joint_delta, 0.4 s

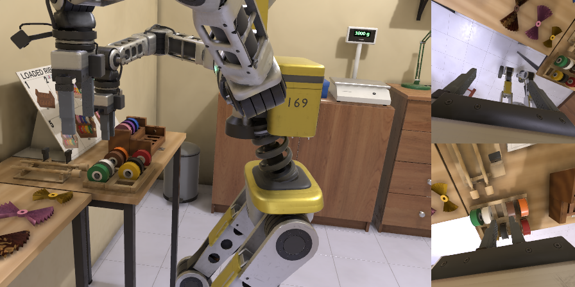R joints 98 41 -101 113 -87 83 -98, 396 -141 122, 0 -1 -100, -18 -98 1, 26. L joints -28 132 43 117 125 -80 49, 363 233 268, 0 0 -100, 0 -100 0, 110. Torso joints 365. Base. Camera 160 914 458, -6 -95 -31, -100 4 6

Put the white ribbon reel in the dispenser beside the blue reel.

R457408492456464469552500 B500500500
